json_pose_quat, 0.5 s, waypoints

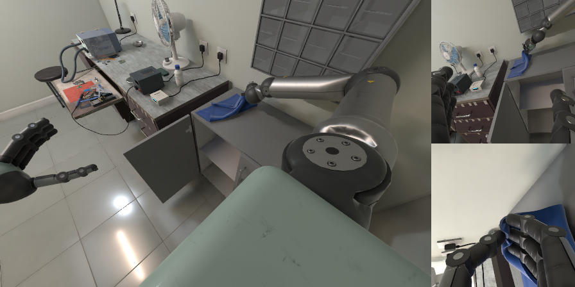R 528 -741 905, 52 -72 -46, -46 22 -86, 1, tips 0 -5 143, 23 13 146, 0 13 148, -23 13 147. L 528 49 1087, 22 -97 -8, -89 -16 -43, 126, tips 0 76 145, 23 -74 147, 0 -74 147, -23 -74 147. Camera 109 -54 1392, 45 -44 -78, -69 -72 0
{"right": {"position": [0.528, -0.741, 0.905], "rotation": [0.096, -0.361, 0.775, -0.510], "gripper": 0.001, "thumb": [0.000, -0.005, 0.143], "index": [0.023, 0.013, 0.146], "middle": [0.000, 0.013, 0.148], "ring": [-0.023, 0.013, 0.147]}, "left": {"position": [0.528, 0.049, 1.087], "rotation": [0.296, 0.459, -0.576, 0.608], "gripper": 0.126, "thumb": [0.000, 0.076, 0.145], "index": [0.023, -0.074, 0.147], "middle": [0.000, -0.074, 0.147], "ring": [-0.023, -0.074, 0.147]}}

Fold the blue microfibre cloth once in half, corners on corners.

{"right": {"position": [0.589, -0.756, 0.857], "rotation": [0.067, -0.427, 0.774, -0.463], "gripper": 0.000, "thumb": [0.000, 0.013, 0.132], "middle": [0.000, -0.006, 0.141]}, "left": {"rotation": [0.297, 0.458, -0.576, 0.609]}}
